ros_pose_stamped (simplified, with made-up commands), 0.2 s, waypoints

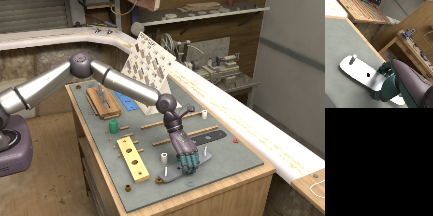R 658 -268 28, -5 -3 -100, 24 -97 1, 52, tips 15 12 125, 21 79 126, 4 80 125, -13 80 122, -27 77 109. Base. Camera 223 -1011 792, 35 78 -52, 91 -41 0
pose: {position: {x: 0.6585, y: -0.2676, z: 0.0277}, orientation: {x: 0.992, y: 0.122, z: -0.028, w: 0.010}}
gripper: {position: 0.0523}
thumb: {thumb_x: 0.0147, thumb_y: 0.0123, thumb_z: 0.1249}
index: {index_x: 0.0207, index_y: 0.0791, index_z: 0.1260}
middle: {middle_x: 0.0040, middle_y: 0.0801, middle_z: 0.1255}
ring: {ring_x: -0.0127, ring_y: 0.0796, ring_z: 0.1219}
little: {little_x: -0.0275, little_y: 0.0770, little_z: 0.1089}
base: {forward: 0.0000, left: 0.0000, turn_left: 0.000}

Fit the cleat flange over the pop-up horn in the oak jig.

pose: {position: {x: 0.6584, y: -0.2668, z: 0.0286}, orientation: {x: 0.992, y: 0.122, z: -0.028, w: 0.010}}
gripper: {position: 0.0350}
thumb: {thumb_x: 0.0179, thumb_y: 0.0487, thumb_z: 0.1151}
index: {index_x: 0.0204, index_y: 0.0603, index_z: 0.1219}
middle: {middle_x: 0.0044, middle_y: 0.0679, middle_z: 0.1229}
ring: {ring_x: -0.0127, ring_y: 0.0754, ring_z: 0.1210}
little: {little_x: -0.0274, little_y: 0.0758, little_z: 0.1087}
